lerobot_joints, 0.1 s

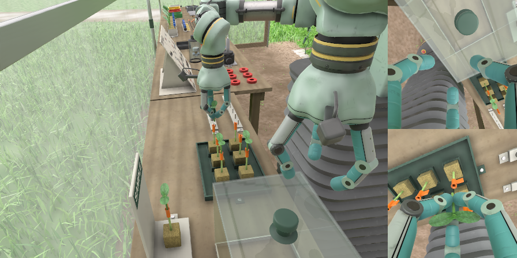R joints 91 25 -91 112 -124 108 13, 432 -69 164, 0 0 -100, -77 -64 0, 0, tips 0 -8 146, 8 4 147, -6 3 147. L joints 138 68 -121 128 -105 111 20, 346 335 289, 0 0 -100, 100 1 0, 54, tips 0 35 147, 30 -18 147, -31 -17 147. Torso joints 397. Base. Camera 520 596 539, -3 -84 -54, -99 8 -7
{"right_j1.pos": 90.7, "right_j2.pos": 25.4, "right_j3.pos": -90.8, "right_j4.pos": 112.3, "right_j5.pos": -124.3, "right_j6.pos": 108.4, "right_j7.pos": 12.5, "right_grip.pos": 0, "right_thumb_x.pos": 0.0, "right_thumb_y.pos": -7.8, "right_thumb_z.pos": 146.1, "right_index_x.pos": 8.4, "right_index_y.pos": 4.5, "right_index_z.pos": 146.6, "right_middle_x.pos": -5.8, "right_middle_y.pos": 3.5, "right_middle_z.pos": 146.5, "left_j1.pos": 137.5, "left_j2.pos": 67.9, "left_j3.pos": -120.8, "left_j4.pos": 127.6, "left_j5.pos": -104.8, "left_j6.pos": 111.3, "left_j7.pos": 19.7, "left_grip.pos": 38, "left_thumb_x.pos": 0.0, "left_thumb_y.pos": 34.7, "left_thumb_z.pos": 146.8, "left_index_x.pos": 30.1, "left_index_y.pos": -17.7, "left_index_z.pos": 146.9, "left_middle_x.pos": -30.8, "left_middle_y.pos": -17.1, "left_middle_z.pos": 147.0, "t1.pos": 396.9, "forward.pos": 0.0, "left.pos": 0.0, "turn_left.pos": 0.0}

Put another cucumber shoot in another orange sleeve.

{"right_j1.pos": 92.8, "right_j2.pos": 18.8, "right_j3.pos": -91.6, "right_j4.pos": 107.9, "right_j5.pos": -122.4, "right_j6.pos": 107.4, "right_j7.pos": 4.2, "right_grip.pos": 0, "right_thumb_x.pos": 0.0, "right_thumb_y.pos": -4.9, "right_thumb_z.pos": 145.2, "right_index_x.pos": 3.3, "right_index_y.pos": 2.2, "right_index_z.pos": 143.8, "right_middle_x.pos": -1.0, "right_middle_y.pos": 1.2, "right_middle_z.pos": 144.1, "left_j1.pos": 137.5, "left_j2.pos": 67.9, "left_j3.pos": -120.8, "left_j4.pos": 127.6, "left_j5.pos": -104.7, "left_j6.pos": 111.3, "left_j7.pos": 19.8, "left_grip.pos": 38, "left_thumb_x.pos": 0.0, "left_thumb_y.pos": 34.9, "left_thumb_z.pos": 146.9, "left_index_x.pos": 30.0, "left_index_y.pos": -17.7, "left_index_z.pos": 147.0, "left_middle_x.pos": -30.6, "left_middle_y.pos": -17.1, "left_middle_z.pos": 147.1, "t1.pos": 396.9, "forward.pos": 0.1, "left.pos": 0.1, "turn_left.pos": 0.0}
